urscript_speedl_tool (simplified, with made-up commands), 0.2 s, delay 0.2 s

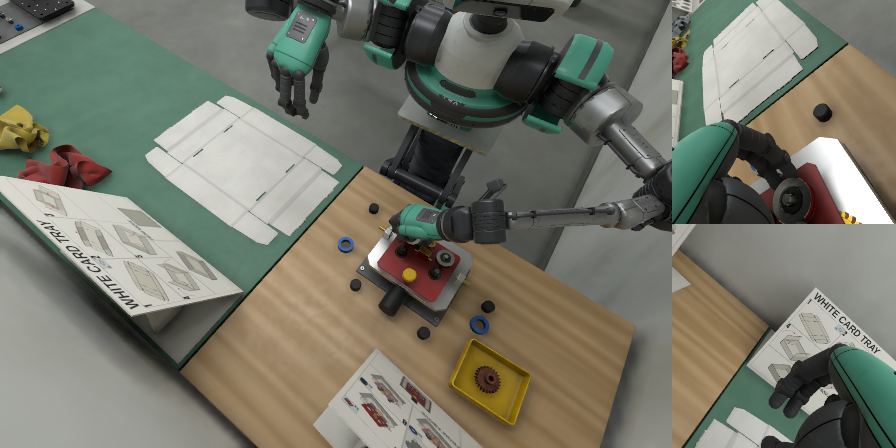R -38 407 463, 0 100 0, -54 0 -84, 23, tips 15 28 124, 24 66 126, 6 66 125, -10 40 66, -21 39 60. L 188 670 346, 0 100 0, 80 -1 -60, 36, tips 15 -20 125, 24 -71 125, 6 -70 125, -10 -42 56, -22 -42 51. Base. Camera 766, 2 87 49, 100 -3 0

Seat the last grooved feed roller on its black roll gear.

right: speedl(in_tool([0.000, 0.000, 0.000, 0.00, 0.00, 0.00]), a=5)
right: rq_move(194)
right: set_thumb([0.000, 0.000, 0.000])
right: set_index([0.000, 0.000, 0.000])
right: set_middle([0.000, 0.000, 0.000])
right: set_ring([0.000, 0.000, 0.000])
right: set_little([0.000, 0.000, 0.000])
left: speedl(in_tool([-0.001, 0.000, -0.009, 0.00, 0.00, 0.00]), a=5)
left: rq_move(128)
left: set_thumb([0.000, 0.018, 0.000])
left: set_index([0.000, -0.022, 0.000])
left: set_middle([0.000, -0.027, 0.000])
left: set_ring([0.001, 0.008, 0.021])
left: set_little([0.001, 0.008, 0.015])
set_base([0.000, 0.000, 0.00])
